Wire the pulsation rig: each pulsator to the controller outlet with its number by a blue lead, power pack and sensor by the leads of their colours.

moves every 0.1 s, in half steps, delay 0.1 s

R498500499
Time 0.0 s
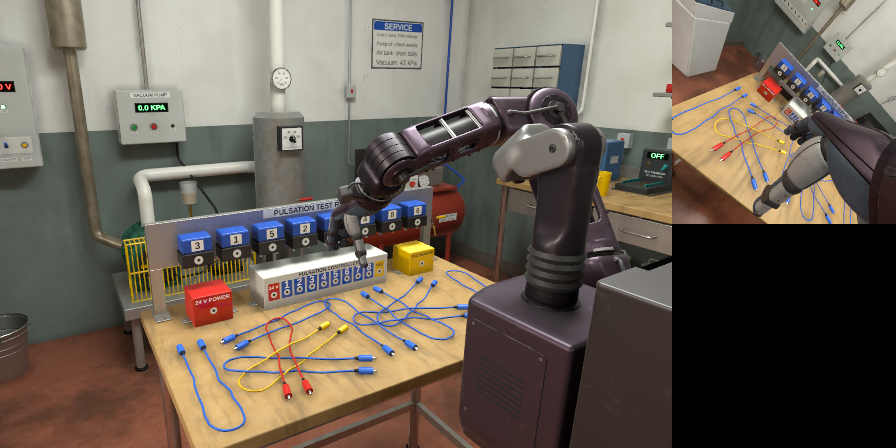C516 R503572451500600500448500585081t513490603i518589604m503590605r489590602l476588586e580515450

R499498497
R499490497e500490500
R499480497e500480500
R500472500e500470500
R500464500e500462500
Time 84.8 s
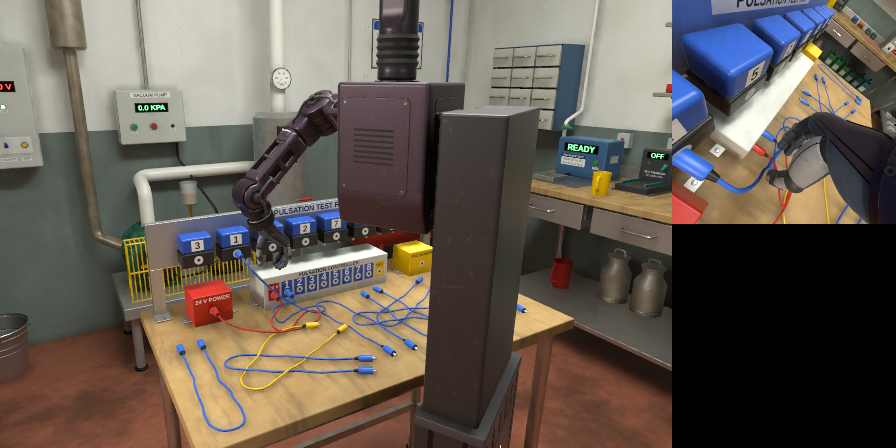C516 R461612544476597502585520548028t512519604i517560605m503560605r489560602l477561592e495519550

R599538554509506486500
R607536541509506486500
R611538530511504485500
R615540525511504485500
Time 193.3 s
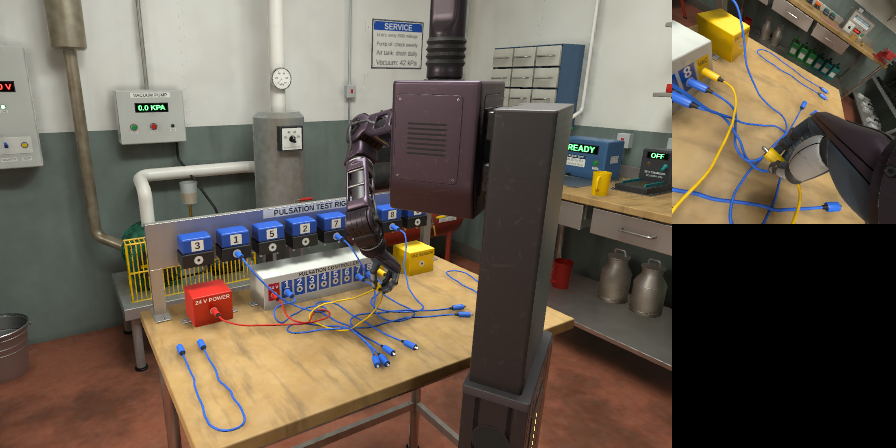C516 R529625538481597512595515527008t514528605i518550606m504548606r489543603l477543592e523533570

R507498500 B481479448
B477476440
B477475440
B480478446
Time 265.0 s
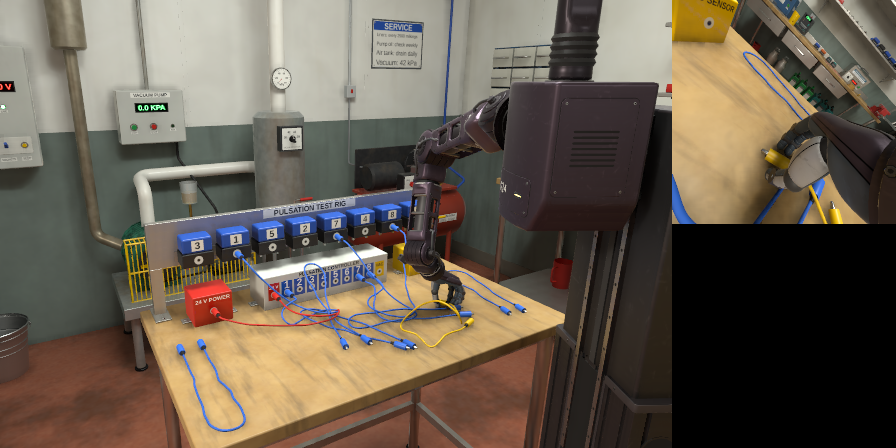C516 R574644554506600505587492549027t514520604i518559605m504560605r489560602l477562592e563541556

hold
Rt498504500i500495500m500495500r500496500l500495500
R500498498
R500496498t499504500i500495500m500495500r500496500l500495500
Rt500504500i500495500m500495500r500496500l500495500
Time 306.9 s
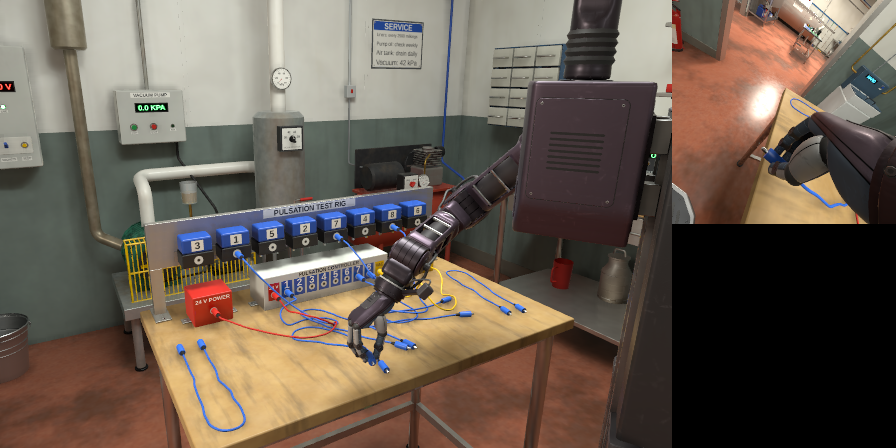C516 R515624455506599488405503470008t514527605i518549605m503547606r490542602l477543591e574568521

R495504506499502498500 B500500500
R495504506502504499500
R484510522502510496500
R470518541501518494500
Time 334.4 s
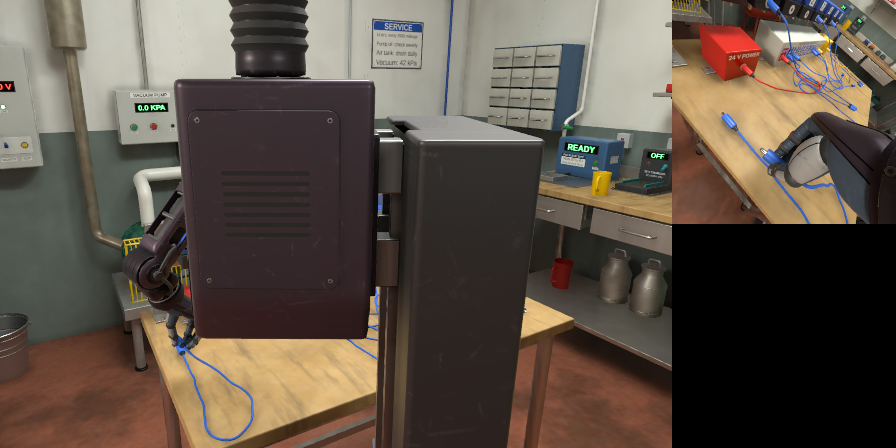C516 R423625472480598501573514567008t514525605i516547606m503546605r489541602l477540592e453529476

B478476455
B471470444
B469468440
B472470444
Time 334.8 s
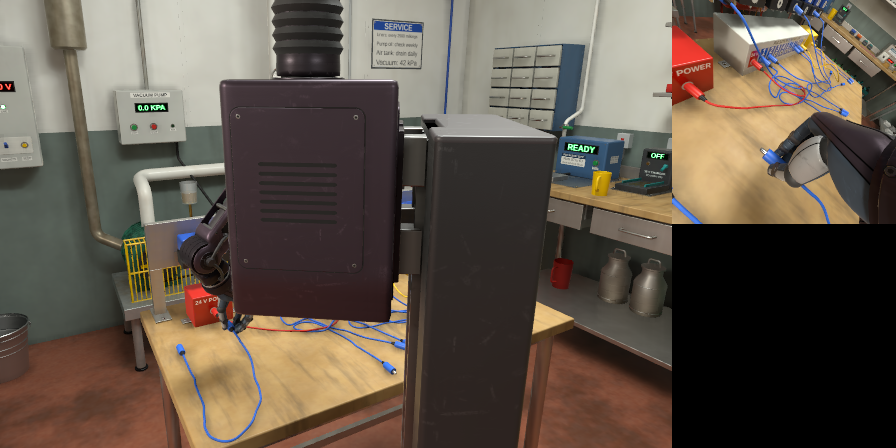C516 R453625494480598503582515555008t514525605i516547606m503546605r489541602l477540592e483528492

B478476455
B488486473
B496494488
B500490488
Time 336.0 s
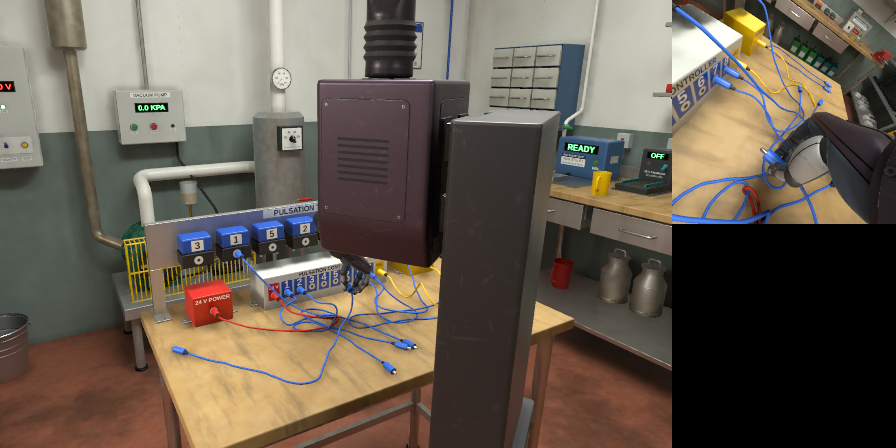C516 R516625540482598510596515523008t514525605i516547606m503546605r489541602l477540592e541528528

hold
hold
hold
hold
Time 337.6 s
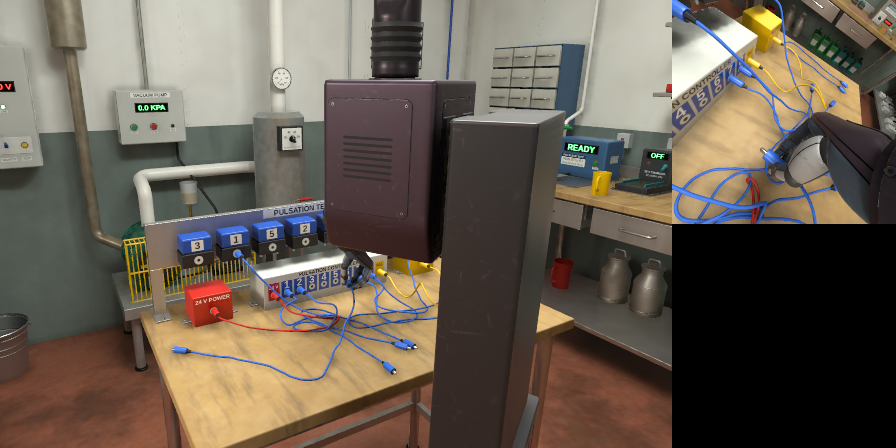C516 R505622535465594501586531540008t514525605i516547606m503546605r489541602l477540592e546527530

R457550511495486511500
R466558524497492507500
R474552533
R482536533
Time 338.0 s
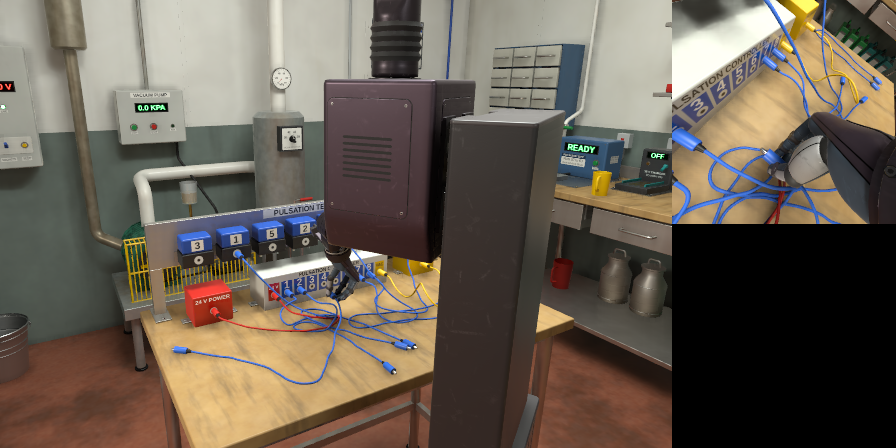C516 R497635541461592495581537546008t514525605i516547606m503546605r489541602l477540592e538534529

R486518525
R492506516
R495500506
hold
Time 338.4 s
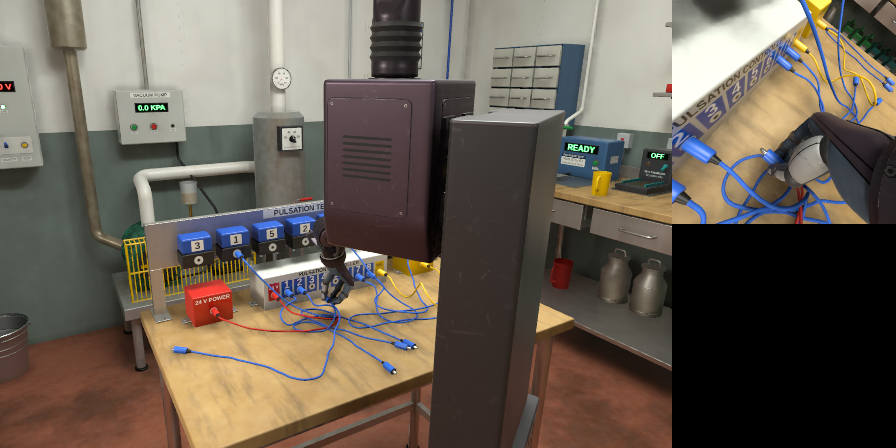C516 R495636544460592495581537546008t514525605i516547606m503546605r489541602l477540592e535536529

hold
hold
R496500505
R492500513500498500500
R487500527503494500500
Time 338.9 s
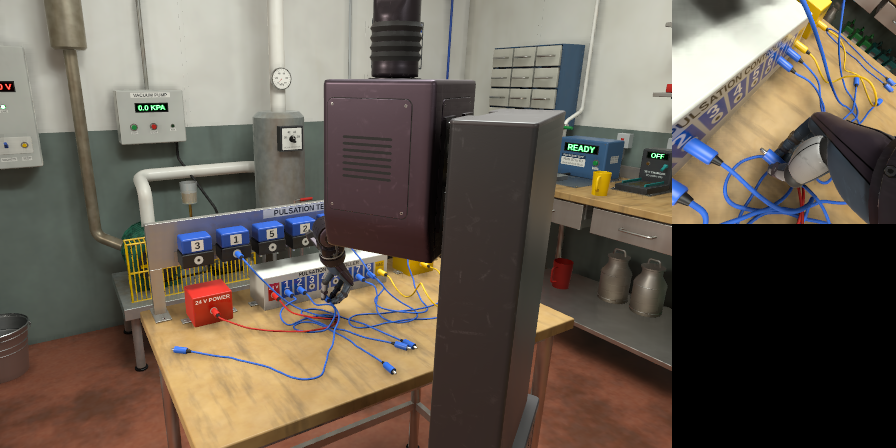C516 R494636545460592495581537546008t514525605i516547606m503546605r489541602l477540592e534536529

R482498537504490502500
R479498542504490502500
R477498544504490502500
R481500538504492502500
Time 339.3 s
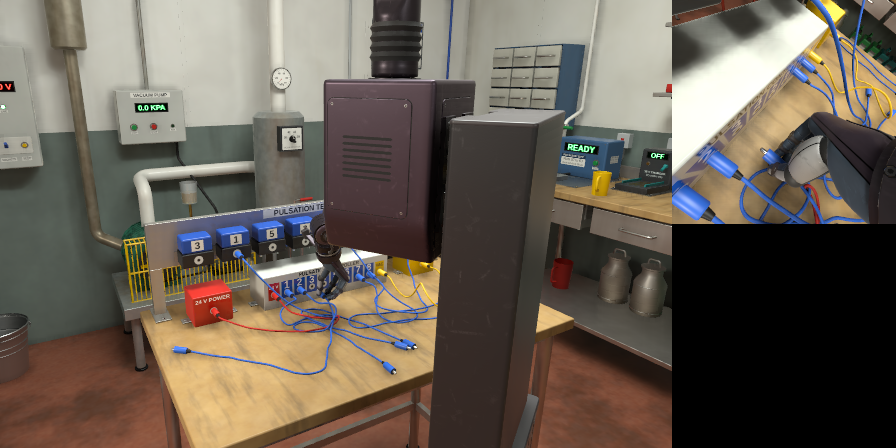C516 R491636553460591495577537552008t514525605i516547606m503546605r489541602l477540592e531537529

R485500530501494502500
R488498521
R492498513
R494498509
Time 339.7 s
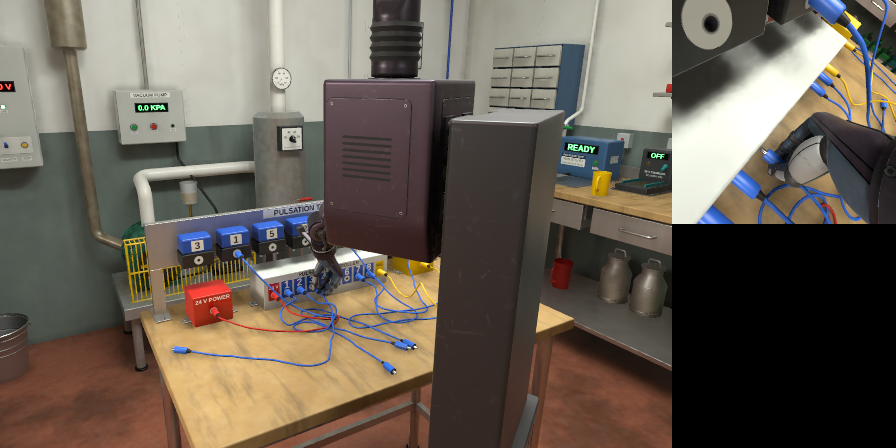C516 R488636559459591494575537555008t514525605i516547606m503546605r489541602l477540592e528538528

hold
hold
hold
R495498503t503531487i500480492m501490496r501497499
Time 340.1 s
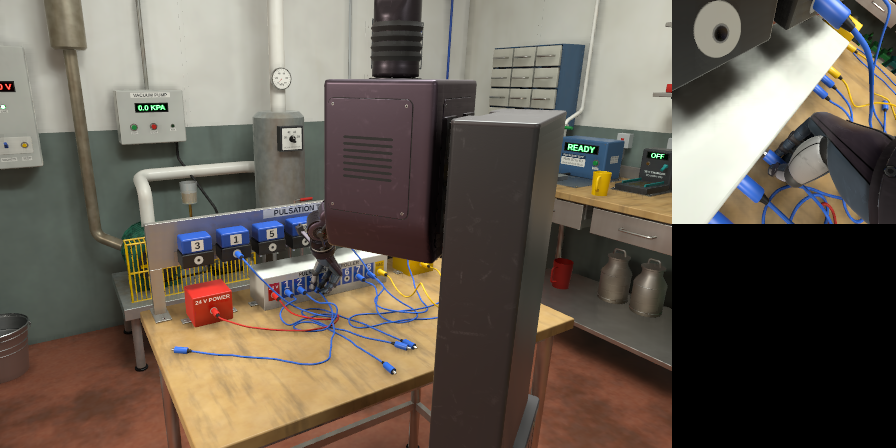C516 R488636560459591494575537555008t513525605i516546606m503546605r489541602l477540592e528538528

Rt505539479i499475488m501488494r501495498
R493498505t505540478i499474487m501487494
R492498506
R489498508t505541478m503487494r501495498
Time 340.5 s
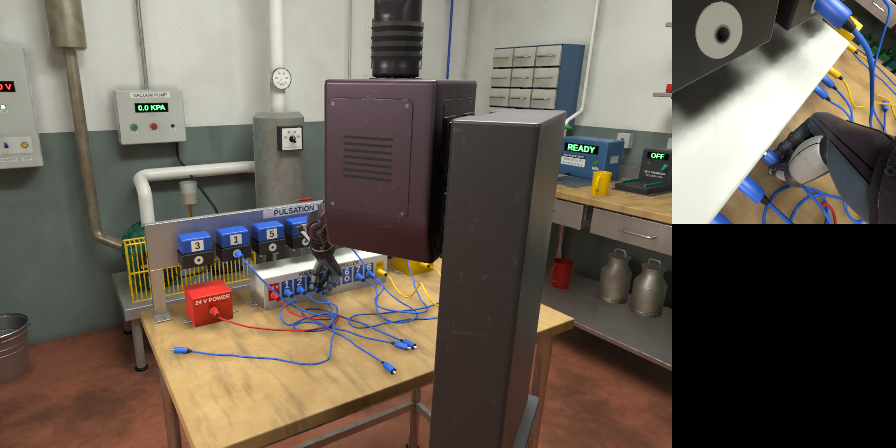C516 R487636560459591494575537555007t513526605i518546607m501545606r489540602l477540592e527538528

R487498512
R483498514t505542477i498473486m502486493
R480496514
R482496513
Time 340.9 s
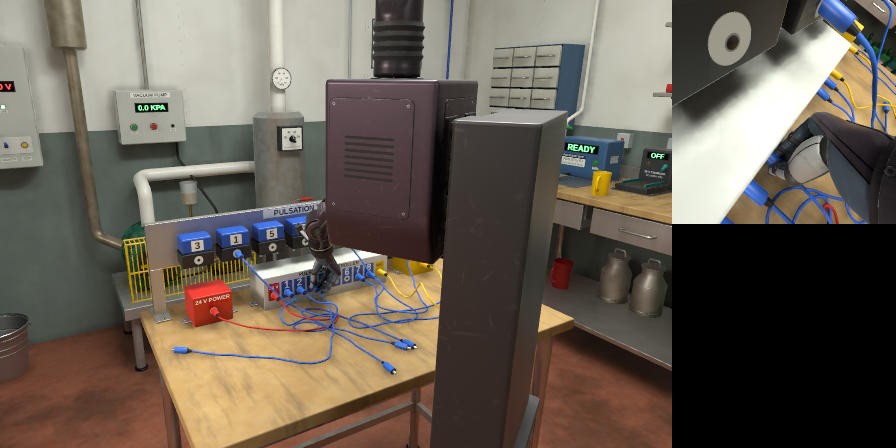C516 R487636561460591493575537555007t513526605i517546607m506545606r489540602l477540592e526539528

R480498514
R482498516
hold
R483500517
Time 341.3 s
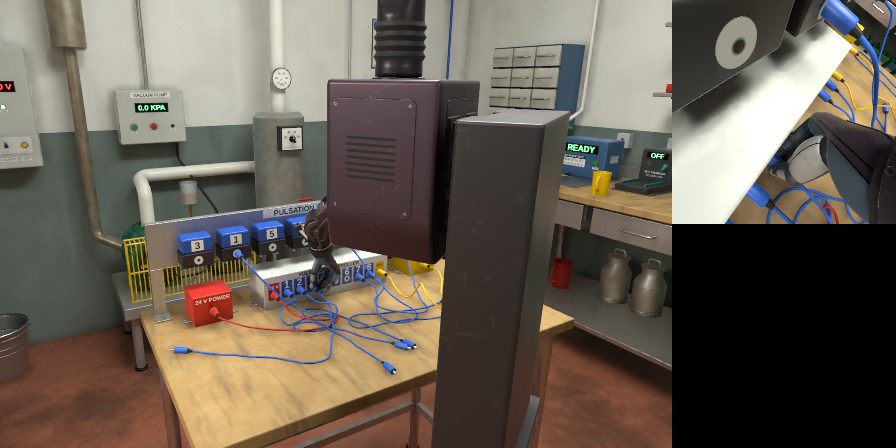C516 R486636562460591493575537555007t512526605i517546607m506545607r489540602l477540592e525540527

R484500516
R489500508
R494500499
R500500493
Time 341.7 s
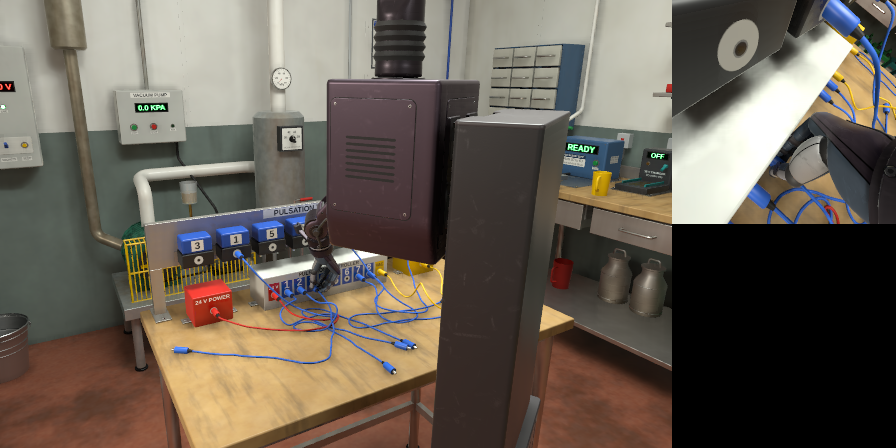C516 R486636562460591493575537555007t512525605i517546607m506545607r489540602l477540592e526539528

R503500488
hold
hold
R501498492
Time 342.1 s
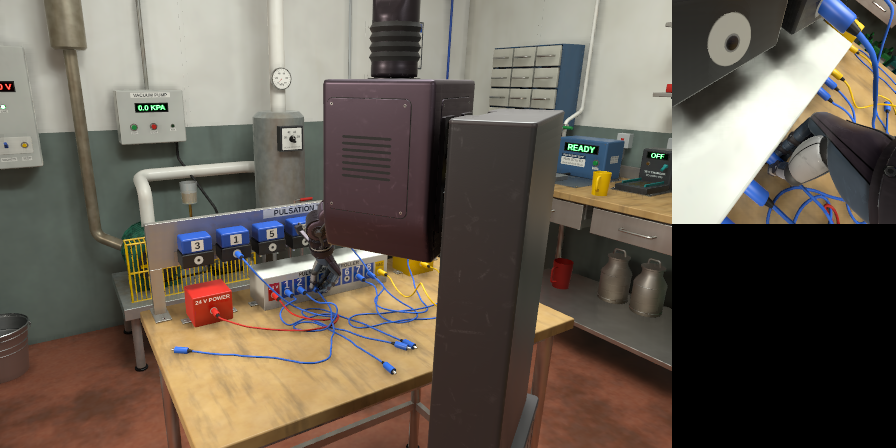C516 R487636561459591494575537555007t514526605i518546607m506545607r489540602l477540592e527538528

hold
hold
R500498497
hold
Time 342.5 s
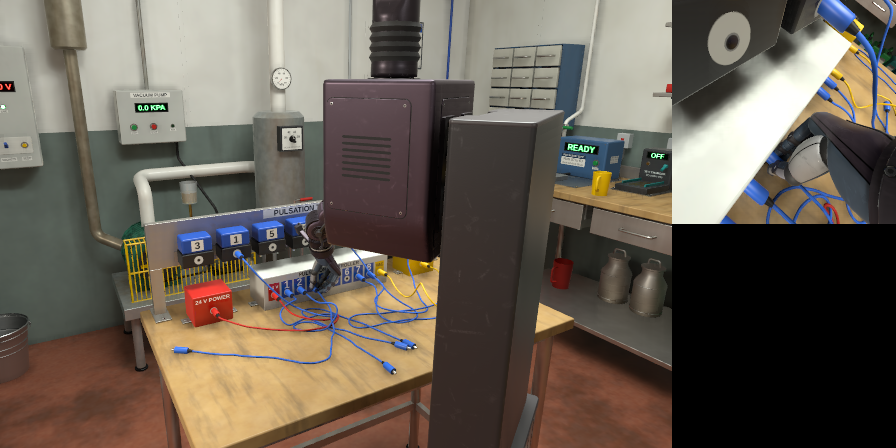C516 R487636561459591494575537555007t514526605i518546607m506545607r489539602l477540592e527538528

hold
hold
R500498497
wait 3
Rt504541477r502495498
Rt503537481i498477489m498488493r501498498l499502501
Rt500520493i500492497m497499497r499506500l498510501
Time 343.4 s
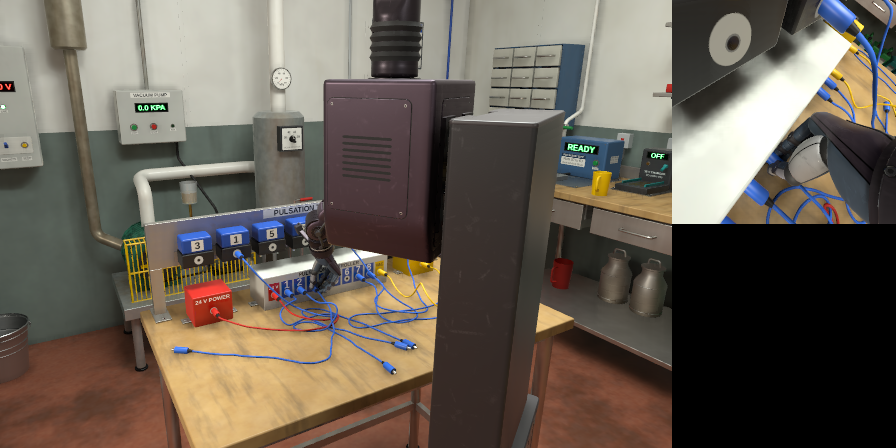C516 R487636561459591494575537555007t514526605i518546607m507545607r490539602l477540592e527538528

Rt499499499i500508499m498510499r499514500l499519501
Rt498493500i500513500m498512499r500518500l500519500
Rt499491500i500515499m499513499l501511499
Ri500508499m499507500r501509500l501505499
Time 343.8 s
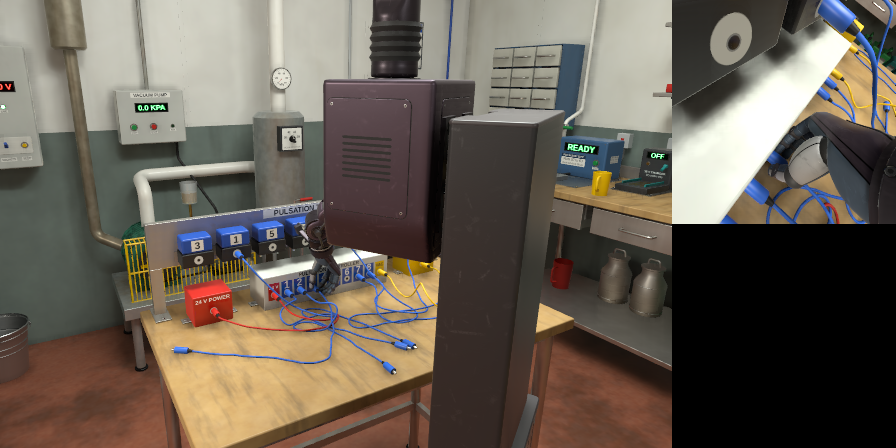C516 R487636561459591494575537555024t513521605i518559607m504558605r489556602l476560592e527538528

Rt500497500i499501499m499502500l501502499
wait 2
Rt500501500
R502498496
R505496494
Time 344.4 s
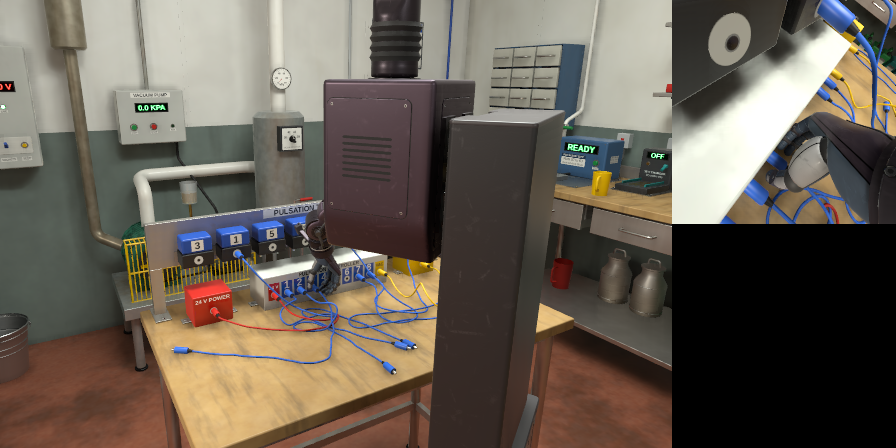C516 R487636561459591494575537555028t513519605i517560606m503560605r490560602l477562591e527538528

R510488490
R516478484
R519470469
R521466450
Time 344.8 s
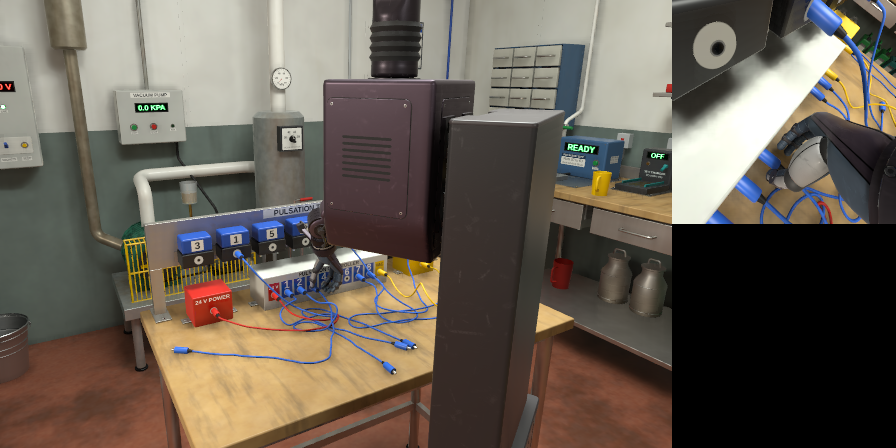C516 R489633559459591494575537555028t513519605i517560606m503560605r490560602l477562591e533535529

R510468429500498500500
R495476407499494498500
R476482394499492498500
R461488390497492500500
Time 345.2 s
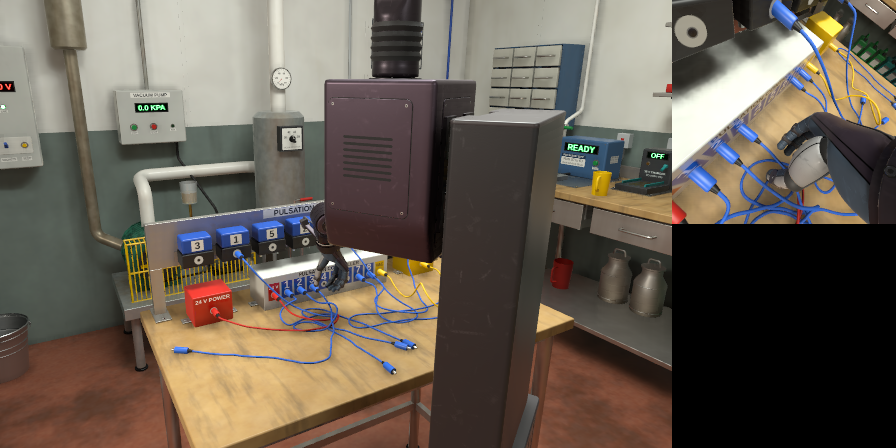C516 R490627543460591493574537557028t513519605i517560606m503560605r490560602l477562591e537532530

R454492388496492498500e454512498
R454494391496492498500e443514496
R457492403497492500500e444514494
R466494418499492498500
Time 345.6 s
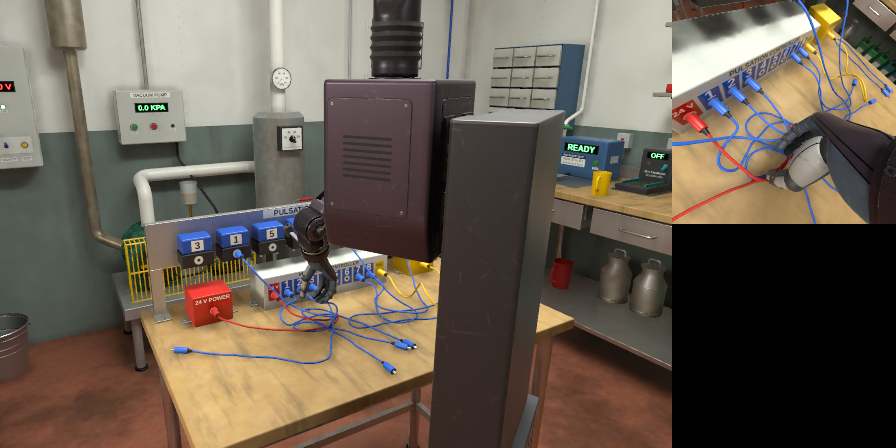C516 R481625520461591489571537560028t513519605i517560606m503560605r490560602l477562591e527535529

R478496445
R488498469
R494498485497498500500
hold
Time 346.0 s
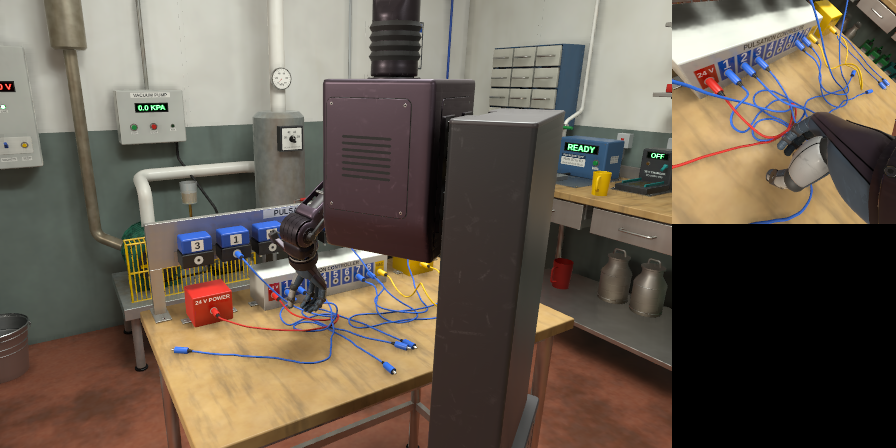C516 R477625510462592488569537562028t513519605i517560606m503560605r490560602l477562591e521537528

R499498498500500500500
hold
hold
B500500506
B500500520
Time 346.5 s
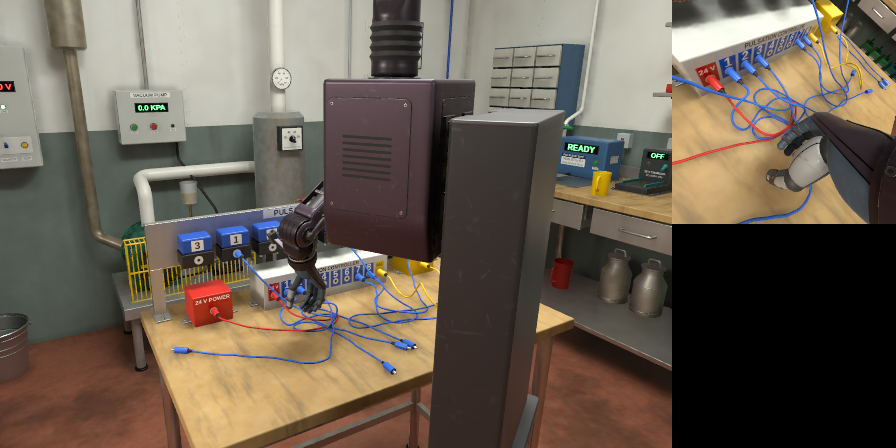C516 R477625509462592487569537562028t513519605i517560606m503560605r490560602l477562591e521536528

B500500538
B500500552
B501500559
B501500560
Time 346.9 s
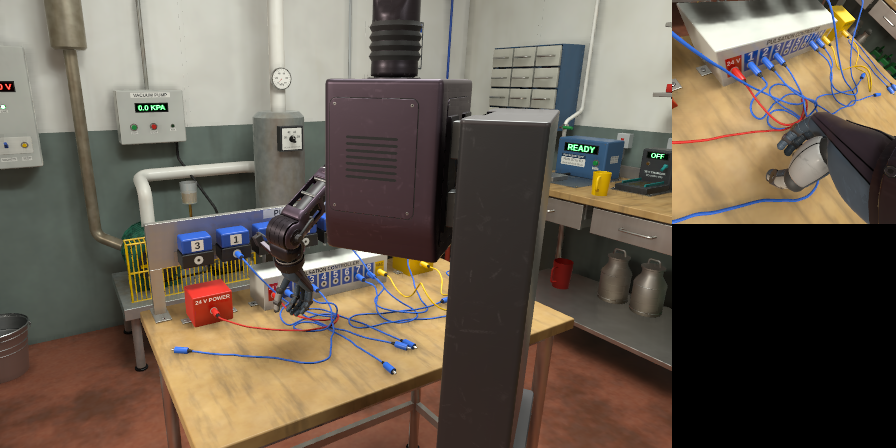C516 R463624501464592482559537571028t513519605i517560606m503560605r490560602l477562591e504536526

B500501553
B500501539
B500500519
hold
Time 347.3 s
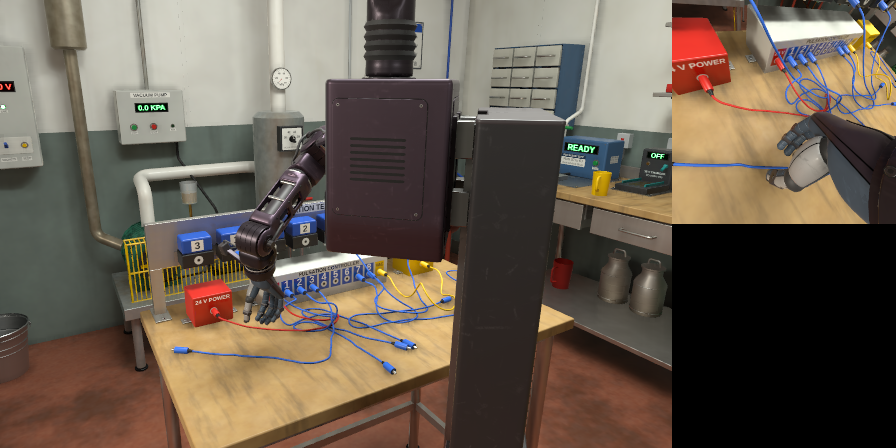C516 R452625493467592478550537578028t513519605i517560606m503560605r490560602l477562591e491536522

hold
hold
hold
hold
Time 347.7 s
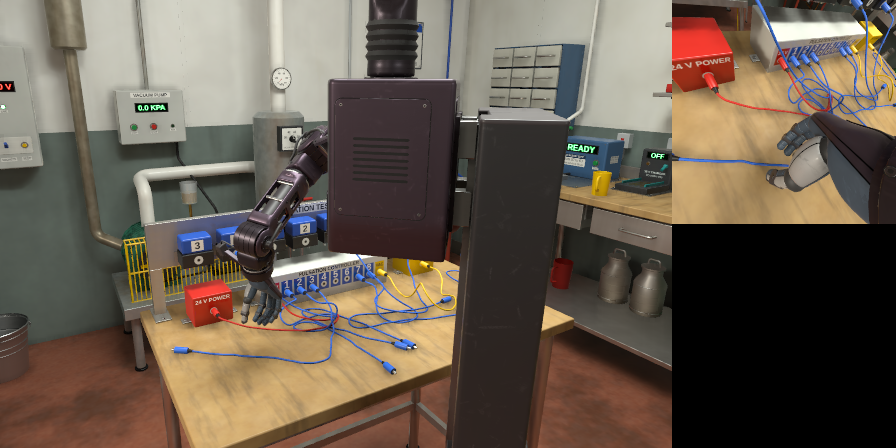C516 R453625493467592478551537578028t513519605i517560606m503560605r490560602l477562591e491536522

R494500496502498499500
R485502495503496497500
R460504491508490493500
R435506486515482490500e419496456
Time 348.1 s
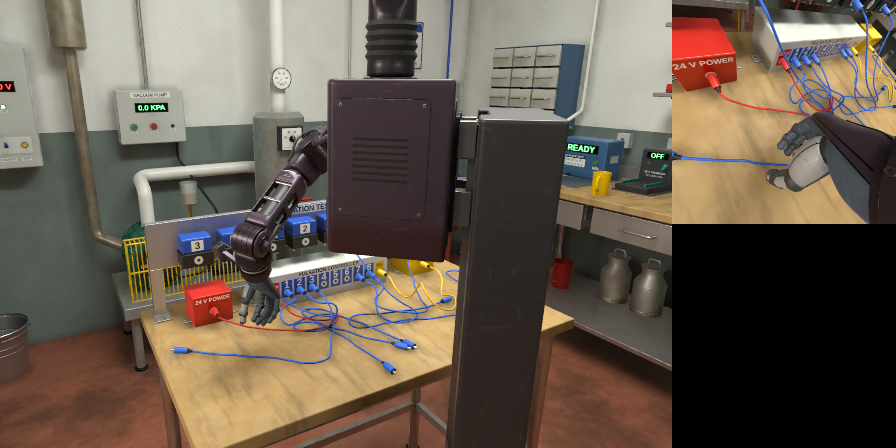C516 R451625493469593478549535580028t513519605i517560606m503560605r490560602l477562591e487537520

R407510480525474486500e390492428
R386512475530468484500e377496401
R379514473532466484500e394512388
R382516476533466485500e415526382
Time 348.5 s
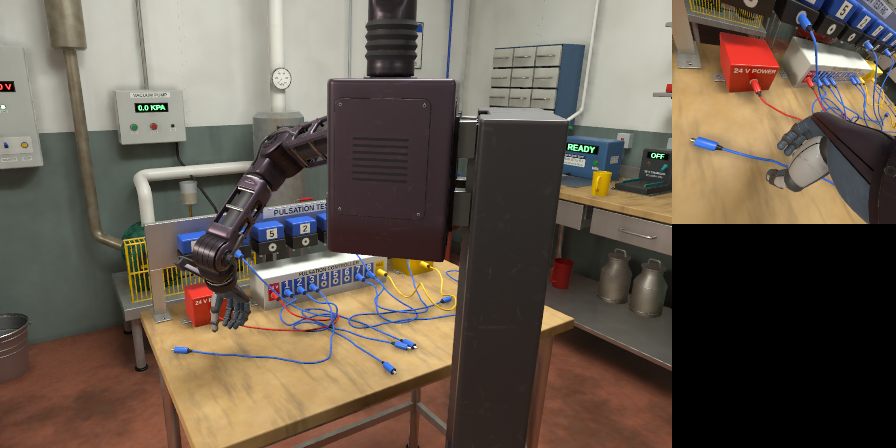C516 R427628488484598493532512594028t513519605i517560606m503560605r490560602l477562591e463537501

R404522485528472489500
R427526493521478494500
R459528505515486499500
R483526511508492499500
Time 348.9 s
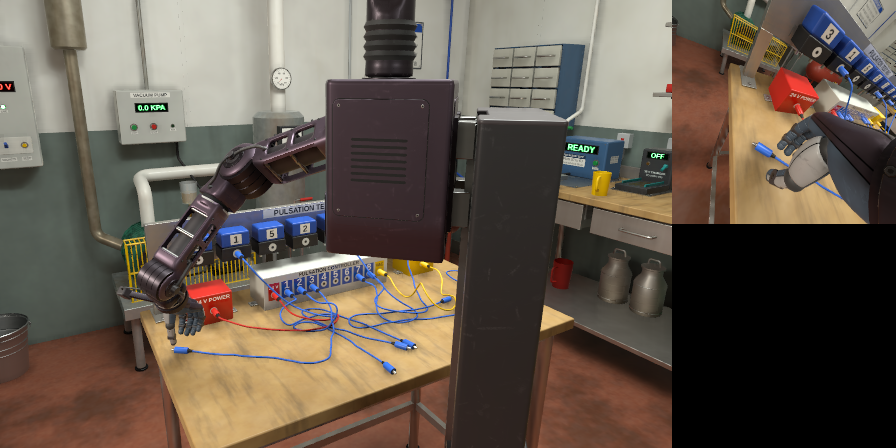C516 R411633487490599506517496598028t513519605i517560606m503560605r490560602l477562591e455545483

R497520510
R500510506
R503504501501500502500
hold
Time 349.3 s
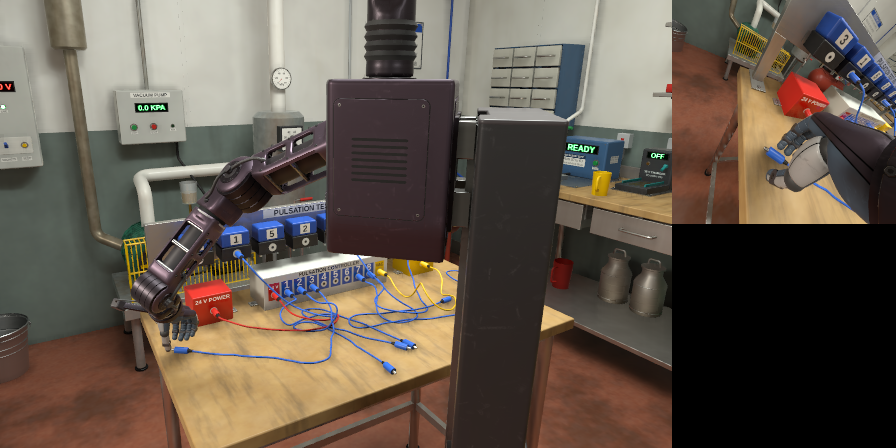C516 R410636489490599508515494599028t513519605i517560606m503560605r490560602l477562591e456548481

hold
R502498499
hold
hold
R503502501
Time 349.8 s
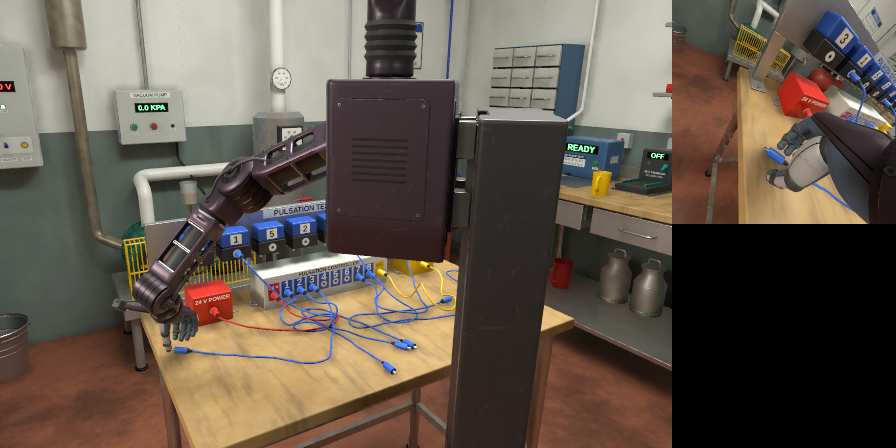C516 R410636489489599508515494599028t513519605i517560606m503560605r490560602l477562591e456548481

R507508506501502497500
R511518517500502496500
R513526523499504496500
R512530521
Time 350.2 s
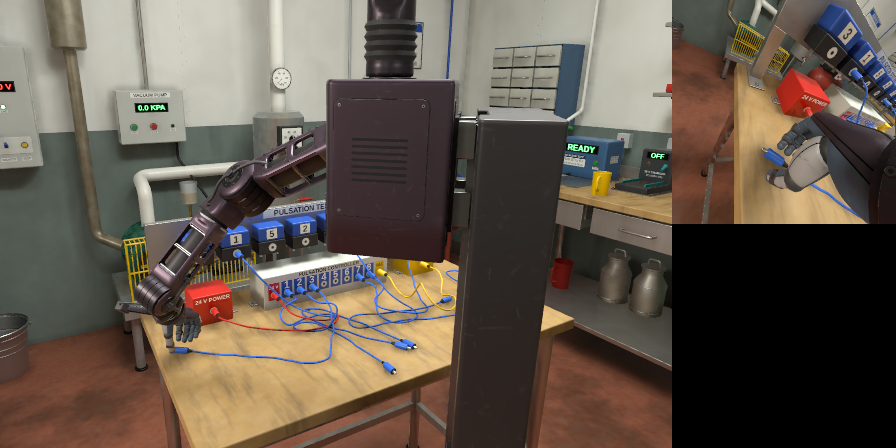C516 R412640493492599508517493598028t513519605i517560606m503560605r490560602l477562591e457551481

R509528514499502498500
R506520504
R503510501
hold
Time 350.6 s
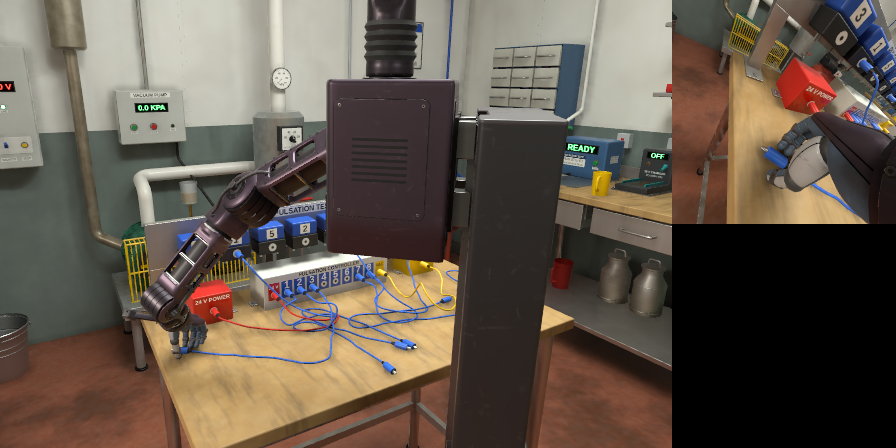C516 R413644495493599508517494598028t512519605i517560606m503560605r490560602l477562591e459555479

R501502497
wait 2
Rt500505500i500494500m500495500r500495500l500495500
hold
Rt500505500i500494500m500494500r500495500l500495500
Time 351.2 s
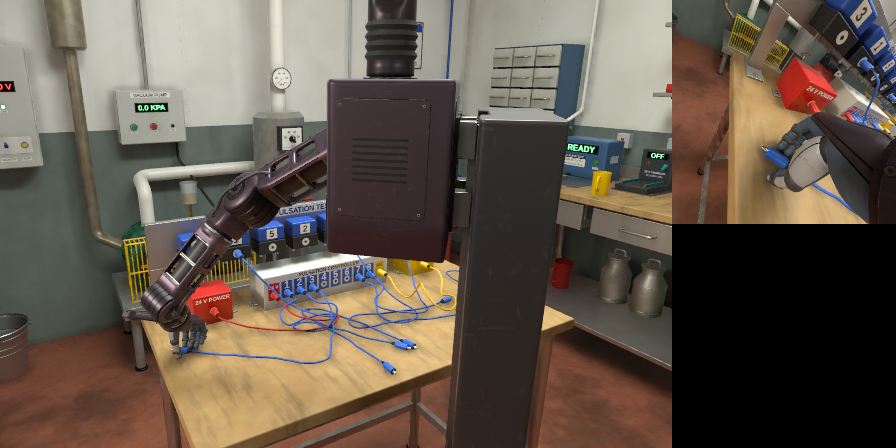C516 R413644495493599507517494598024t512520605i517557606m503557606r490558602l477559592e459555479

Rt500506500i500494500m500494500r500495500l500495500
Ri500494500m500494500r500495500l500495500
Rt500506500i500494500m500494500r500495500l500495500
Rt500507500i500493500m500494500r500495500l500495500
